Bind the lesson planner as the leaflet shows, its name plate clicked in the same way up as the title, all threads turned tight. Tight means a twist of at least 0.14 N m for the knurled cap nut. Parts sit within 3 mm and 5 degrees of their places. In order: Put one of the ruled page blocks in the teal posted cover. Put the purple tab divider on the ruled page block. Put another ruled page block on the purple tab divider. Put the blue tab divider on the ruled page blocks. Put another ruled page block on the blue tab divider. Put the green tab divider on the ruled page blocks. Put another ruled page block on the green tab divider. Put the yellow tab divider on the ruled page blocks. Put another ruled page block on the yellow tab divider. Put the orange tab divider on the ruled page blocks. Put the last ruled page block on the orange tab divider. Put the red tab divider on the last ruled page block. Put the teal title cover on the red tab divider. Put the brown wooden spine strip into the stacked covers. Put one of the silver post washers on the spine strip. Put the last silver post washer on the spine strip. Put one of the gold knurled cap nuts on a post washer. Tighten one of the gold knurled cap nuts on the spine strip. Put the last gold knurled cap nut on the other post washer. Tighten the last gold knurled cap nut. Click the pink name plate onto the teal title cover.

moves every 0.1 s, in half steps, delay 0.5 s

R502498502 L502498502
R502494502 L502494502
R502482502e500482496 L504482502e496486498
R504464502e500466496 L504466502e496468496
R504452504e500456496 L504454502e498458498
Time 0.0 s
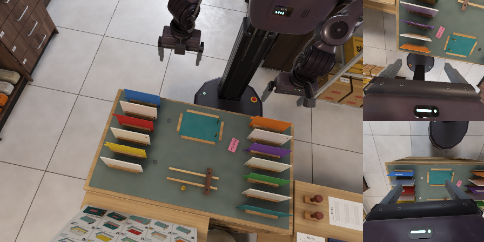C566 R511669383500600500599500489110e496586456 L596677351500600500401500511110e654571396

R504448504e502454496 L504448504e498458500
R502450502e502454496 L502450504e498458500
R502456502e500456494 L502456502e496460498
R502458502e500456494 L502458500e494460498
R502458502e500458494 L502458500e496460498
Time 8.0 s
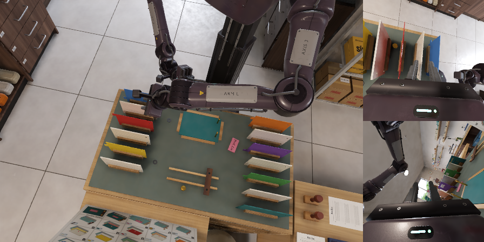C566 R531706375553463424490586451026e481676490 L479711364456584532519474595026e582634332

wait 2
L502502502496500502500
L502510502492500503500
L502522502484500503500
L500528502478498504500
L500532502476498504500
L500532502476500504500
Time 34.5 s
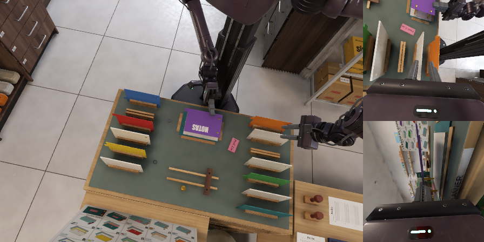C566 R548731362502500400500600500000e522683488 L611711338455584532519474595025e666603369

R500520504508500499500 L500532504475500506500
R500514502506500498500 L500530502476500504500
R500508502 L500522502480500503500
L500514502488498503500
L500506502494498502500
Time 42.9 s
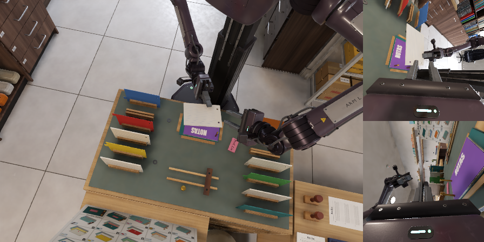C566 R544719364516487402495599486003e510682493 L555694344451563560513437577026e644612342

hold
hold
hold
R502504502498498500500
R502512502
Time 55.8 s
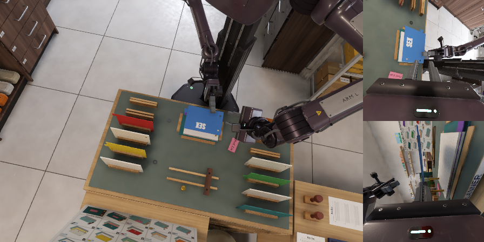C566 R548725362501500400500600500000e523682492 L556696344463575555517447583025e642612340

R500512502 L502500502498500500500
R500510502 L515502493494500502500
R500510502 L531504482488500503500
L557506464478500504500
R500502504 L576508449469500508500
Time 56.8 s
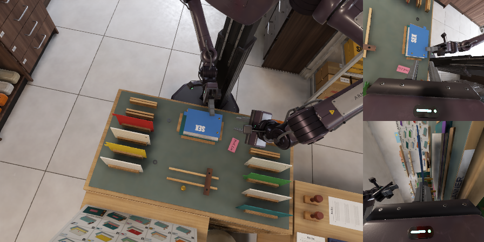C566 R548731361502499400500600499000e523683489 L568697335460581543519462590025e651611348

R500498502 L582514444465500508500
L571528453467498508500
L556540468472498506500
L535542482480500505500
L519536491488500501500
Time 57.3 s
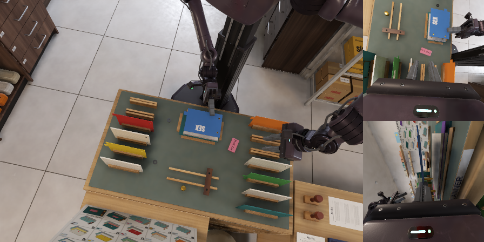C566 R548731362502500400500600500000e523683489 L592701318453587515520494598025e664609364

L508520499
L502504502498500500500
hold
hold
hold
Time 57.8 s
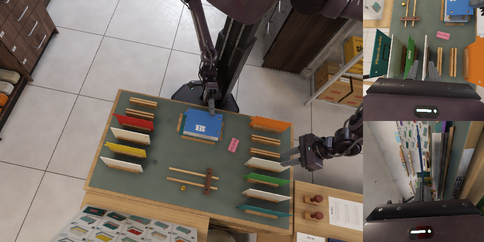C566 R548731362502500400500600500000e523683489 L605710309448585496520517597025e667608370

hold
R500508502504500498500 L500508504504500500500
R500516502510500499500 L500520504510500499500
R500520502512500497500 L498532502516500497500
R500518502510500497500 L498540500518498495500
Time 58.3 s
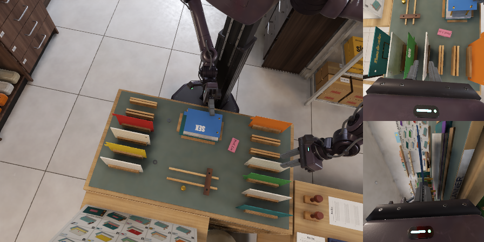C566 R548731362502500400500600500000e523682489 L605711309448585495520517597025e667608370

R500512502 L500536502516498495500
R500504504502500500500 L500524504512500497500
R500498504 L502510506
L502500504502500500500
hold
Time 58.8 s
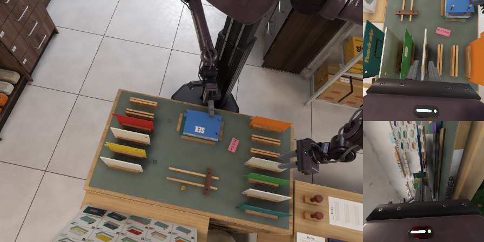C566 R548735362502507400502600507000e524682489 L605718309450586504519506598025e662610362

R500498502500500500510 L500498502500500500474
R500498502500500500508
hold
hold
hold
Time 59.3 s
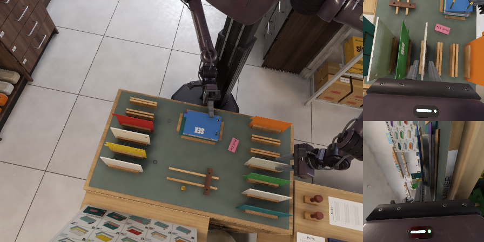C566 R548736362502508400502600508000e524682489 L605722309451587510519500598025e659610358

hold
R500498506 L498494504
R493498516 L498480504
R486498529 L500460504
R481494543 L496434504
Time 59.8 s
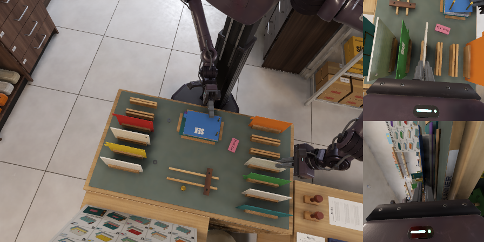C566 R548736362502509400502600509007e524682489 L605722309451587510519500598003e659610357

R479484547 L489412507e522500536
R481466541 L479402509
R486448533498498500519 L467402512502500502500
R486444525492494503500 L450418525512498503500
R485448517488490505500 L431438537522496506500
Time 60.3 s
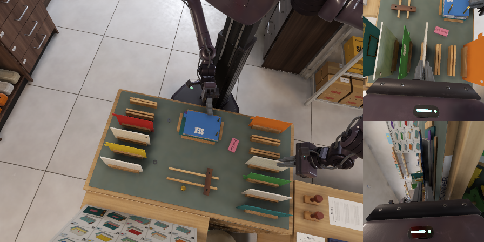C566 R546735367502509400502600509007e521682494 L605714309451587509519500598003e662609362

R485458509484486505500 L418460548530494508500
R484468503481484507500 L418478556535492509500
R484474501479484509500 L420486558535492509500
R488478501481484507500 L422488557535492511500
R490480503481482507500 L428494555535490511500
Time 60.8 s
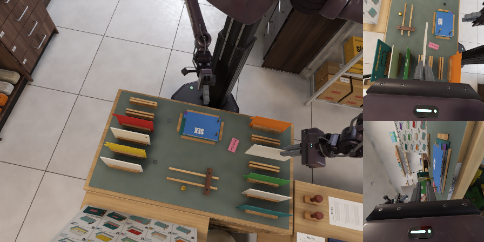C566 R542724375505505400500600505019e515679504 L596692313450585513518495598003e665609367

R488478503481482507500 L434498553535490511500
R486480503481484507500 L438502548535492511500
R488480501481484507500 L441506546535492509500
R486480501481484507500 L445510544533490508500
R486478503481484509500 L447512542533490510500
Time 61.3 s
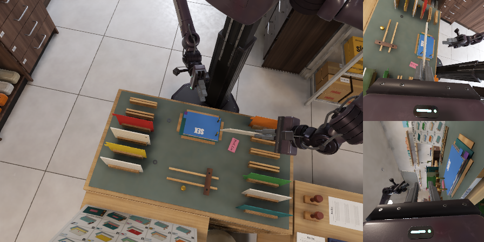C566 R538717375520490403494599488026e504678504 L574687327442573535512465593003e661610360

R488478505481484509500 L449512543535490511500
R488480503481484507500 L449512541535490509500
R488482503481484507500 L449512539533490508500
R488482503481484507500 L451512537531490508500
R490486503486488505500 L464510530524492508500e472512476
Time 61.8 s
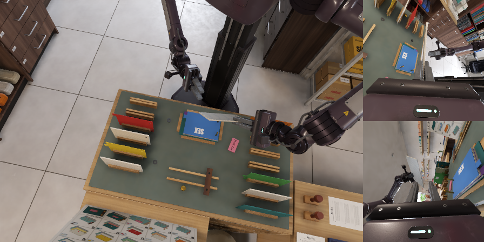C566 R534711375538474411490594468026e491678498 L556689341432551553509434575003e654611350

R496490504492492503500 L477506520516496505500
R498494504 L489500509
L498500506502498502500
hold
hold
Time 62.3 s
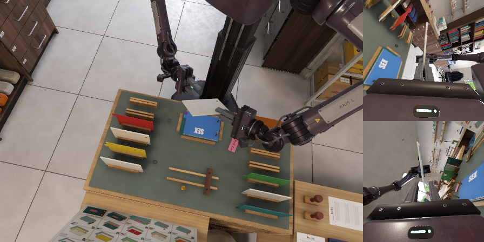C566 R531706375551463422490587452026e483676491 L543693351424528559509415552003e645615343

R506494494 L500498502
R513490483
R520484471
R522480467
R520482471
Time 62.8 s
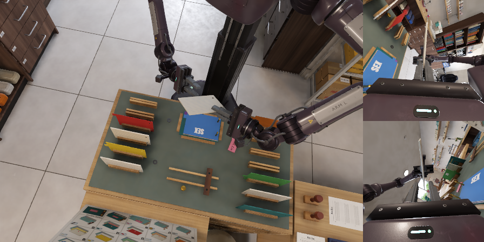C566 R530705375553463424490587451026e482676490 L541693352423525559510413549003e644616342

R516486479
hold
R502496500
hold
R502498504500500500474
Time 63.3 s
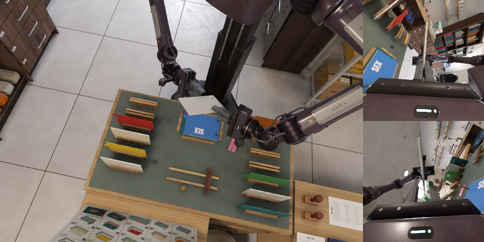C566 R535702367553463424490587451026e484678485 L541693351423525559510413549003e644616342

hold
R500500504
hold
hold
hold
L500498502500500500523
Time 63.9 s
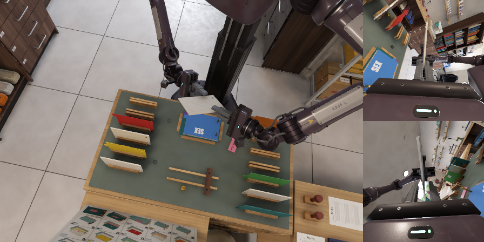C566 R536701366553463424490587451026e485678484 L541693352423525559510413549003e644616342

hold
hold
hold
hold
hold
R500498502 L506496498
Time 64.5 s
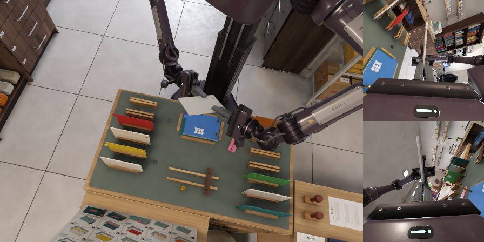C566 R536701366553463424490587451003e485678485 L541693351423525559510413549008e644616342

L517492491
R497502508 L531490480496502498500
R491510519500502498500 L544488471492506495500
R493520520506508496500 L542490475488510493500
R506530506515516493500 L525498490481514491500
R516534495519522489500 L512506501477518488500
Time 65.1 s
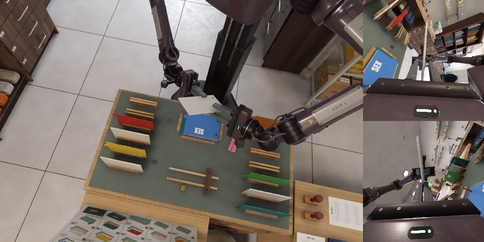C566 R536701366553463424490587451003e485678485 L542693351423525559510413549026e644616342

R521534491523524490500 L510508503475520486500
R523534490523524490500 L510506501475520484500
R525534488523524490500 L508506503475520484500
R525536490523526488500 L508508503475520486500
R523534492523526488500 L510508501475520486500
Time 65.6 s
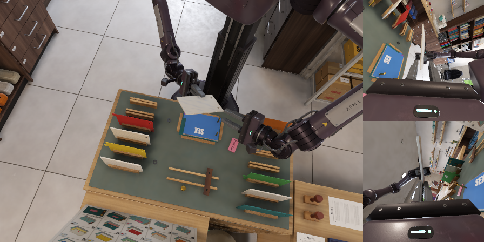C566 R536706368545467417490591459003e491680489 L551692345430536562509419558026e647613344

R523536492523524490500 L510506501475518486500
R523536492523522490500 L510504499475518486500
R519528493519520491500 L508504501479516488500
R514518497513514493500 L504502500484510493500
R508512501508508497500 L502502502492506495500
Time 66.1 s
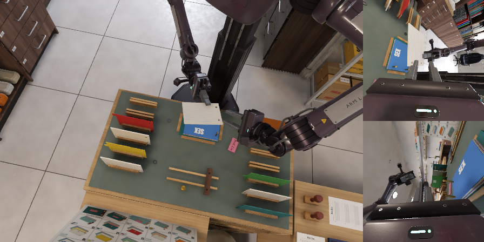C566 R543716364521483404494598481003e509682493 L554694344448559562512433574026e644611342

hold
hold
hold
hold
R502504502
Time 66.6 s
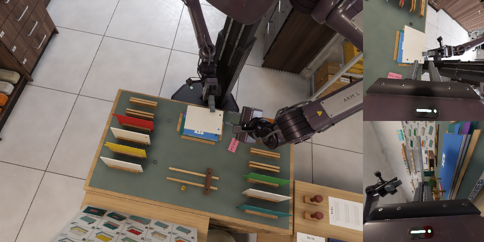C566 R548724362504498400500600498003e521682492 L556695344462574555516446583026e642610340

R502510500500502500500
R500512500
R500514502
R500512504
R500512504 L502498502498500500500
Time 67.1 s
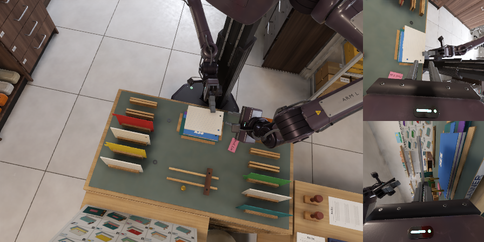C566 R548725362502500400500600500003e522682492 L556696344463575555517447583026e641610340

R500512502 L511500493494500502500
R500510502 L524502478490500503500
R500506502 L543506455482500505500
L559508438475500506500
L567508431472498506500
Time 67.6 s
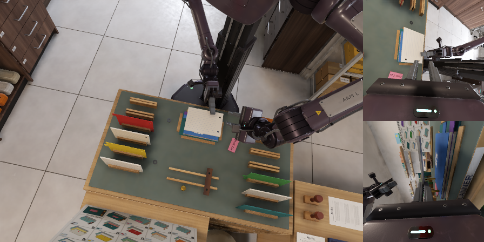C566 R548729362501500400500600500003e523682490 L556696344463575555517447583026e642610340

L569508429472498506500
R500498504 L569508429472500506500
L567510427470500506500e528508534
L567508427469500508500e526514534
L567508429469500508500
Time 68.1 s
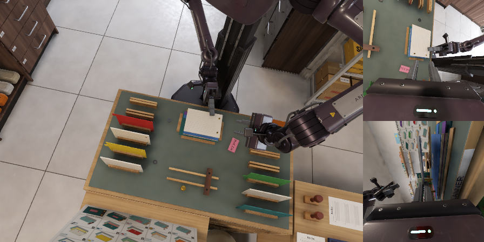C566 R548731362501500400500600500003e524682489 L567697332459581543518461590026e650611347

L565508430472500506500
L565514434472500506500
L556526444472498506500
L547540463476498504500
L529540480482500503500
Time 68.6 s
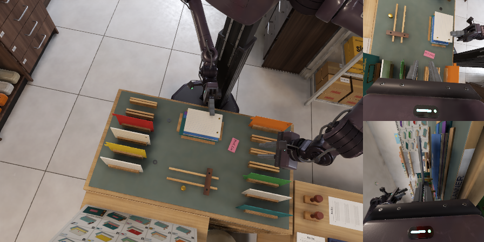C566 R548731362501500400500600500003e524682489 L586700311453586519520489597026e659613357

L517534493490500501500
L506518500
L500504502498498500500
hold
hold
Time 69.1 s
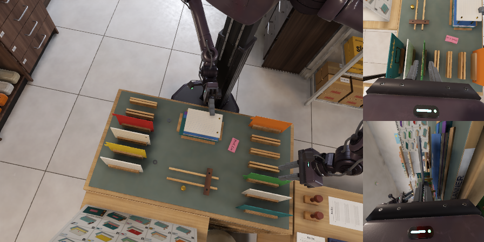C566 R548731362501500400500600500003e524682489 L601708295449586498520514597026e661613361

hold
hold
R500506502504500498500 L500508504504500500500
R500514502508500499500 L500520504510500499500
R500518502510500499500 L500532502514502497500
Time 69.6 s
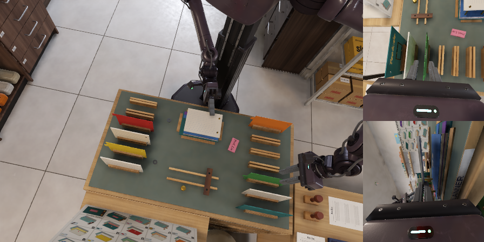C566 R548731362501500400500600500003e524682489 L602711295448585495519517597026e661613361

R500518502510500499500 L500538502518500495500
R500510502506500498500 L500534502516500495500
L500524502512500497500
hold
L500500504502500500500
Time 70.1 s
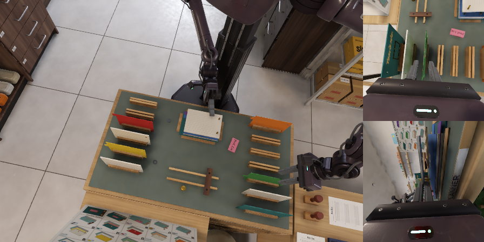C566 R548734362501505400501600505003e524682489 L602716295449586501520510598026e658613355

hold
R500498504500500500510 L500498504500500500474
R500498502500500500507
hold
hold
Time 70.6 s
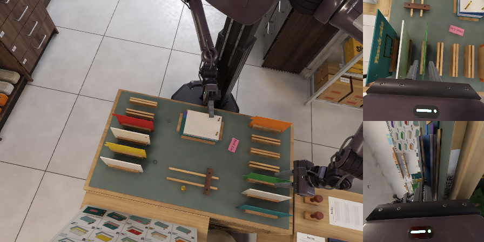C566 R548735362501508400502600508003e524682489 L602722294451587509520500598026e651612348

hold
hold
R498500506 L500494504
R493500516 L500480504
R486498529e498494524 L500460504
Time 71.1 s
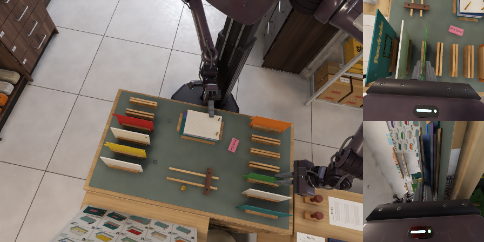C566 R548735362501509400502600509010e524682489 L602722295451587510520500598001e651612348

R481492543 L496432504
R479482547 L489412507
R481464543498500500500 L479402509
R486448533498500500516 L467402514502500500500
R486444523492494503500 L450418531512498503500
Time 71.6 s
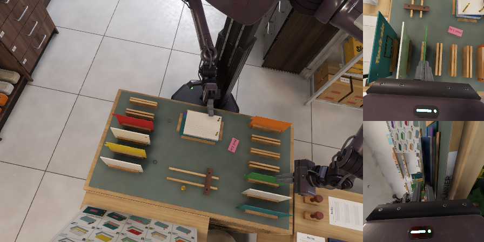C566 R547735364501509400502600509010e523682492 L602718295451587510520500598001e653612350

R485448517488488505500 L436438550522496506500
R483460509483486507500 L425460565530494508500
R486470503481484507500 L421476575533492508500
R486478503481484507500 L422486579535492509500
R488478503481484507500 L426488577537492511500
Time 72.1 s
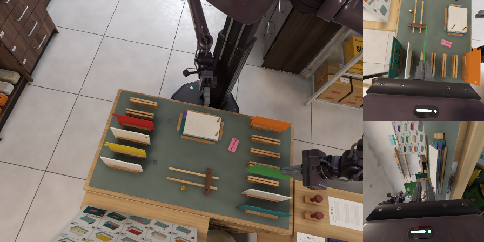C566 R543726374502507400501600507010e519679503 L597695297451586510519499598001e658612356

R488480501481482507500 L433492573537490511500
R488480501481482507500 L435498570535490511500
R488480501481484507500 L439504566535492509500
R488480503481484509500 L443506562535492509500
R488480501481482509500 L448512558535490511500
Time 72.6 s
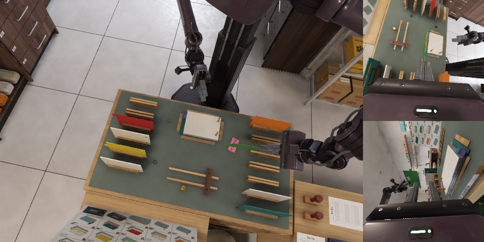C566 R538717375518491402495599490026e505678505 L574687317443575533513468594001e656611354

R488480503481482507500 L450514557535490511500
R488480503481484507500 L450514555535490511500
R486480503481484507500 L452512555533490510500
R488482503481484507500 L452512555533490508500
R490482503483484507500 L454512549533492508500
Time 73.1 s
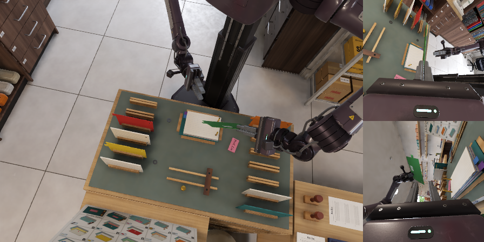C566 R535712375533478408491596473026e497678501 L559688333435558549509442581001e654611351

R490486503488488505500 L465510540526494508500
R494490504492492503500 L478508527516494505500
R498494504494496502500 L491502513508496503500
hold
hold
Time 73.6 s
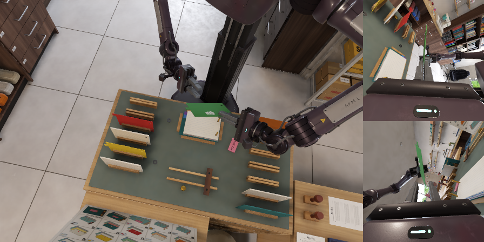C566 R532707375548466419490589456026e487677494 L546692347426534558509419558001e648613345

hold
hold
hold
R506494494
R515490485500502500500
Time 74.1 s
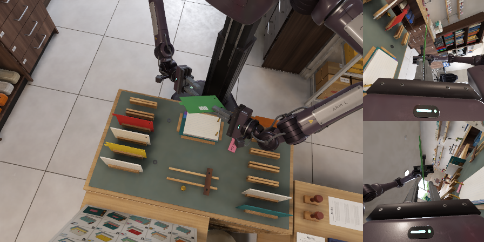C566 R531705375553462424491586451026e483676490 L542693351424525560510413549001e644616342

R526484476500506498500 L500498504
R530482470498506496500
R526484472498506498500
R519490481500504498500
R511494493
hold
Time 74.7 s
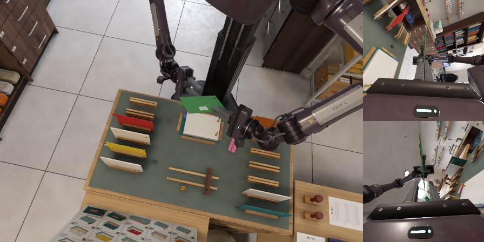C566 R533704372552462423490587451026e484677489 L542693351424525559510414549001e644616342

hold
R500498504500500500474
hold
hold
hold
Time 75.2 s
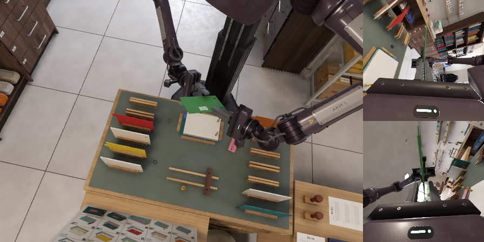C566 R538701366548461422490586451026e489680486 L542693351424525559510413549001e644616342

hold
hold
L500500502500500500525
hold
hold
hold
